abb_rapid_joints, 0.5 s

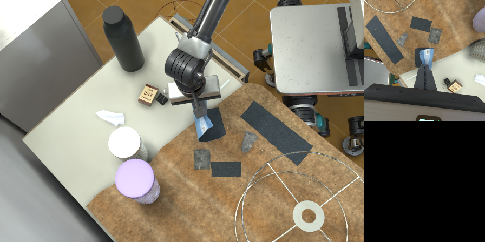R joints -5 67 50 71 134 -68 -40, 526 312 122, -10 -1 -99, 99 9 -11, 2. Torso joints 231. Camera 493 739 1209, 8 -34 -94, -100 0 -9
MoveAbsJ [-4.7,67.4,49.6,70.7,133.7,-67.9,-39.5], vmax, fine, tool0;
g_MoveTo 2.3;
Set_torso [230.9];

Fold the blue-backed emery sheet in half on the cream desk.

MoveAbsJ [-3.4,64.4,48.1,80.7,130.3,-59.4,-33.3], vmax, fine, tool0;
g_MoveTo 4.4;
